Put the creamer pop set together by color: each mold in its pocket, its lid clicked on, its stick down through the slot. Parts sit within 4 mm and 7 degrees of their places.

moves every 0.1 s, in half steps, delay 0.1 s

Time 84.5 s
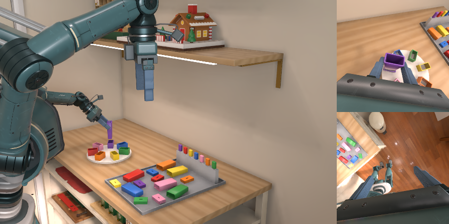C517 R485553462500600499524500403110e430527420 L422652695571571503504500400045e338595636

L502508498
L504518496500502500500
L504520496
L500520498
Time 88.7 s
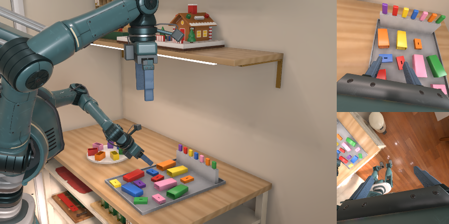C517 R485553462500600499524499403110e430526420 L481664603560573533548501412057e406597636

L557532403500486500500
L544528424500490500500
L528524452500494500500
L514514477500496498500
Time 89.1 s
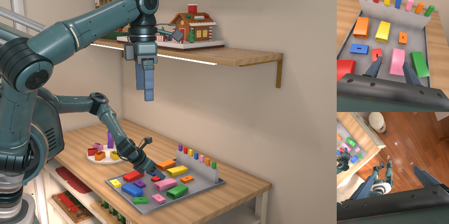C517 R485553462500600499524499403110e430526420 L491670587557572539555501417057e422603625

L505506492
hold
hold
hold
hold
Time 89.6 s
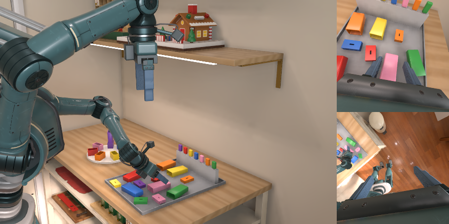C517 R485553462500600499524499403110e430526420 L493672584557572540557500418057e425605621

L498486500
L492476497
L475484486
L462500477500498500500
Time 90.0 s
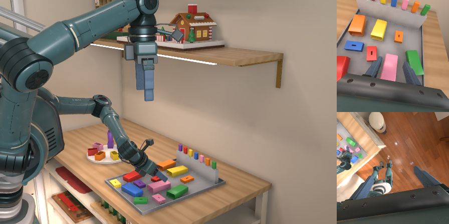C517 R485553462500600499524500403110e430526420 L490669583557572539557500418057e424604622

L468514480
L485520491
L494516498
hold
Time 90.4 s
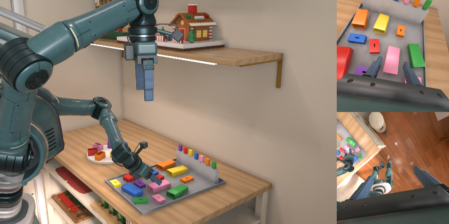C517 R485553462500600499524500403110e430527420 L486672580557572540557500418057e424606622

hold
hold
L502508500
L502518500e506502494
L500530500500500502500
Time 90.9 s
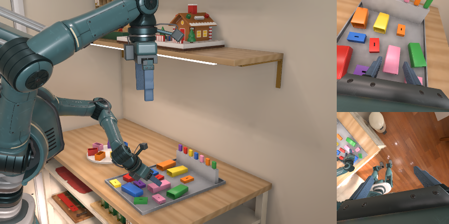C517 R485553462500600499524499403110e430526420 L486674580557572540557500418057e425607621

L500534500
L498530498
L498520498
L500510500
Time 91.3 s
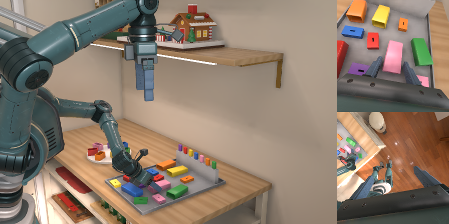C517 R485553462500600499524499403110e430526420 L486679580556572540557501418057e425610620

hold
hold
hold
L500500500500500500484
hold
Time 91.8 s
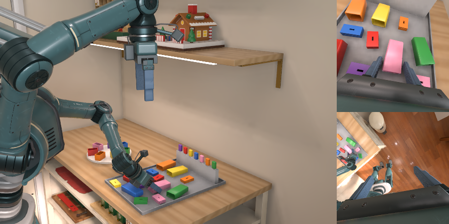C517 R485553462500600499524500403110e430526420 L486680580556572540557501418055e425610619

hold
hold
hold
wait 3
L496488506502504502500
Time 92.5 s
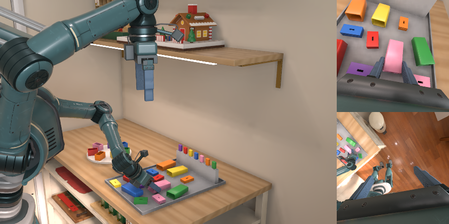C517 R485553462500600499524500403110e430526420 L486680580556572540557501418045e425610619

L489468515506508504500
L473450538519520513500
L449442570534536523500e454432558
L431444596543548533500e429420570
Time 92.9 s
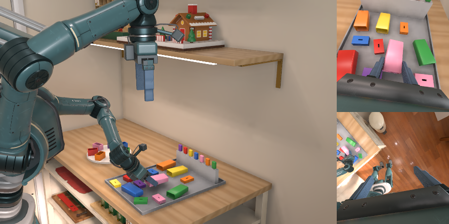C517 R485553462500600499524500403110e430526420 L482673586556572541548512413045e422605624

L422450604547554539500e411424567
L420458608549556540500
L420464608549556540500e366468556
L420466608549556542500e341492548
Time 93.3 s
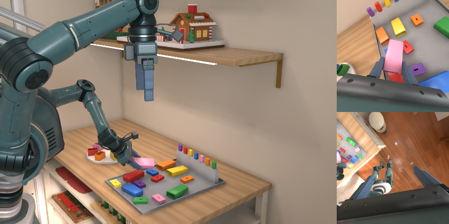C517 R485553462499600499524500403110e430526420 L465663607553572544504550413045e404590638

L420468610549556542500
L420470610547556543500
L422476606546556545500
L422478606546556545500e340514474
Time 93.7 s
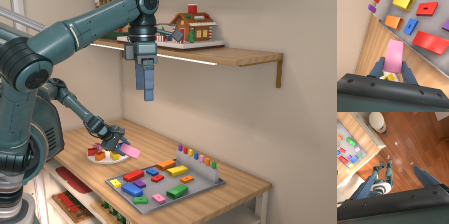C517 R485553462499600499524500403110e430526420 L447656632550572548450569448045e360590644

L418478611546558547500e357504461
L416480613546558549500e374490453
L417480615546558549500e396484452
L418482613546558549500e420470452
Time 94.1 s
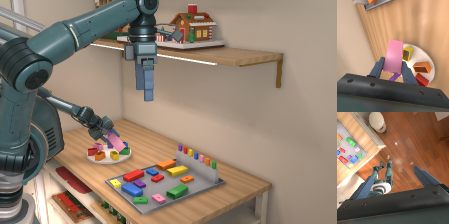C517 R485553462500600499524500403110e430526420 L430651655546572552417556497045e333589634

L418488611544560551500e443458460
L420494608544558551500e460458469
L422504604542556549500e476462478
L435512589533546542500e493466490
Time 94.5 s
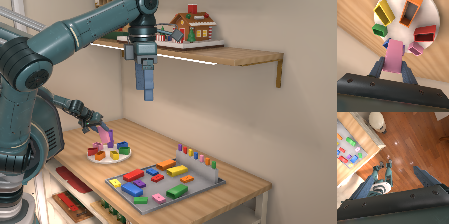C517 R485553462500600499524500403110e430526420 L413650678544571556413518546045e324580627

L456520560522532530500e506480502
L476520530513518517500
L491512511
hold
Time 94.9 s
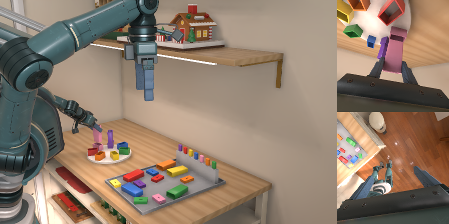C517 R485553462500600499524499403110e430526420 L407654687542570557420500560045e325578627

L502500498
hold
L502502498
L500508498
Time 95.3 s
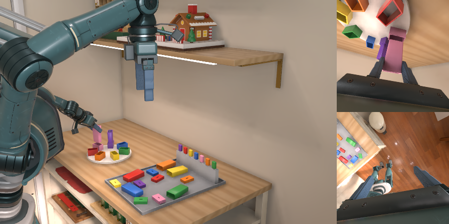C517 R485553462500600499524499403110e430526420 L407654687542570557420500560045e325578628

L500512498500500498500
L500514500
L500518500
L498524500
